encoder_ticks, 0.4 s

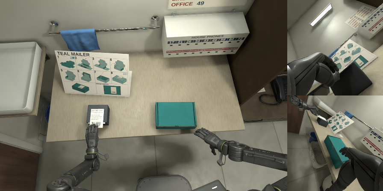R joints 67 76 -112 134 18 -28 58, 347 -185 917, 1 13 -99, 80 60 9, 81, tips 12 -31 89, 18 110 89, 3 111 91, -11 112 87, -26 105 69. L joints 37 66 -102 84 -81 -70 163, 480 399 879, 85 -3 -53, -53 2 -85, 3, tips 14 -36 100, 18 -50 103, 4 -55 104, -10 -57 102, -23 -59 92. Torso joints 816. Base. Camera 171 144 2052, 39 -2 -92, -7 -100 -1
2807,2918,776,3570,2247,1724,2708,81,12,-31,89,18,110,89,3,111,91,-11,112,87,-26,105,69,2469,2797,893,3000,1126,1250,3898,3,14,-36,100,18,-50,103,4,-55,104,-10,-57,102,-23,-59,92,816,0,0,2048

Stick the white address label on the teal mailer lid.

2808,2918,776,3569,2248,1724,2707,81,13,-32,88,18,111,90,3,111,90,-10,112,87,-26,105,70,2478,2784,901,2982,1130,1266,3901,29,11,-14,105,18,-57,105,4,-57,105,-10,-57,102,-23,-59,92,815,0,0,2047
